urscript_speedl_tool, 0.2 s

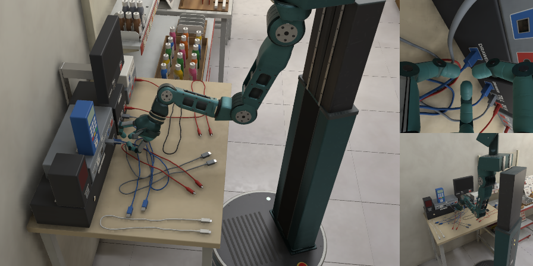R -250 1165 1186, -73 67 13, -26 -45 86, 20, tips 0 -19 137, 16 9 136, -16 9 137. Base. Camera 1220, 1 69 72, 100 -1 0

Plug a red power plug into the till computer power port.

speedl(in_tool([-0.019, -0.009, -0.107, 0.00, 0.00, 0.00]), a=5)
rq_move(219)
set_thumb([0.000, 0.000, 0.000])
set_index([0.000, 0.000, 0.000])
set_middle([0.000, 0.000, 0.000])
set_base([0.000, 0.000, 0.00])
